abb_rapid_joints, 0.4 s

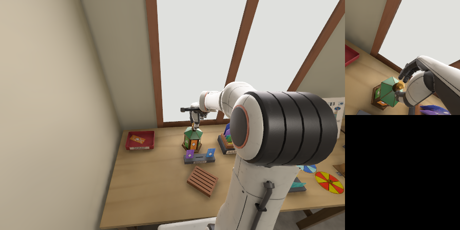R joints 9 9 115 1 21 -15, 645 -63 210, 0 -1 -100, 100 -9 0, 39, tips 21 36 176, 33 97 177, 9 97 177, -14 57 94, -30 56 85. Torso joints 522. Base. Camera 26 146 819, 76 -9 -64, -12 -99 0
MoveAbsJ [8.9,9.5,115.4,0.9,21.3,-14.7], vmax, fine, tool0;
g_MoveTo 39.5;
Set_thumb [21.1,36.0,176.2];
Set_index [33.3,96.9,177.5];
Set_middle [8.9,96.7,177.5];
Set_ring [-13.8,56.8,94.0];
Set_little [-30.4,55.7,84.5];
Set_torso [522.3];
Set_base [0.0,0.0,0.0];

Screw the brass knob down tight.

MoveAbsJ [13.5,11.8,112.5,27.3,29.7,-59.5], vmax, fine, tool0;
g_MoveTo 40.0;
Set_thumb [21.3,35.9,176.2];
Set_index [33.3,96.8,177.5];
Set_ring [-13.8,56.9,94.2];
Set_little [-29.6,55.8,83.9];
Set_base [-0.1,0.0,0.0];
